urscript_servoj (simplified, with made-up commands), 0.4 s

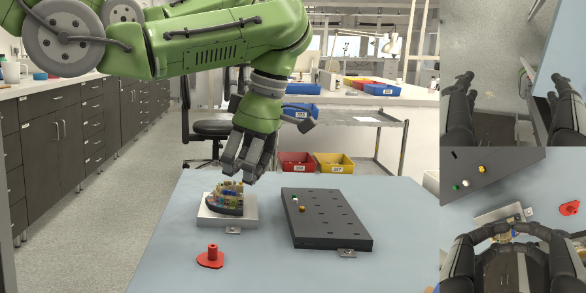R joints -12 -16 51 66 133 143 -103, 410 -87 80, -19 11 -98, -47 -88 0, 4, tips 18 -10 131, 18 10 131, -18 6 130, -18 -6 130. L joints 20 -21 72 57 53 -139 123, 452 333 157, 0 0 -100, 0 -100 0, 126, tips 18 74 147, 18 -74 147, -18 -74 147, -18 74 147. Torso joints 845. Base. Camera 307 -755 298, 9 97 -24, 100 -9 2
right: servoj([-0.2169, -0.2785, 0.8861, 1.1568, 2.3194, 2.4935, -1.7973])
right: rq_move(247)
right: set_thumb([0.018, -0.010, 0.131])
right: set_index([0.018, 0.010, 0.131])
right: set_middle([-0.018, 0.006, 0.130])
right: set_ring([-0.018, -0.006, 0.130])
left: servoj([0.3470, -0.3647, 1.2617, 0.9951, 0.9274, -2.4252, 2.1513])
left: rq_move(0)
left: set_thumb([0.018, 0.074, 0.147])
left: set_index([0.018, -0.074, 0.147])
left: set_middle([-0.018, -0.074, 0.147])
left: set_ring([-0.018, 0.074, 0.147])
set_torso([0.845])
set_base([0.000, 0.000, 0.0000])

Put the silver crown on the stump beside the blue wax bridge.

right: servoj([-0.2558, -0.3021, 0.8442, 1.1924, 2.3620, 2.4456, -1.7543])
right: rq_move(255)
right: set_thumb([0.018, -0.007, 0.129])
right: set_index([0.018, 0.003, 0.128])
right: set_middle([-0.018, 0.003, 0.128])
right: set_ring([-0.018, -0.003, 0.128])
left: servoj([0.3468, -0.3638, 1.2606, 0.9953, 0.9268, -2.4239, 2.1505])
set_base([0.000, 0.000, -0.0001])
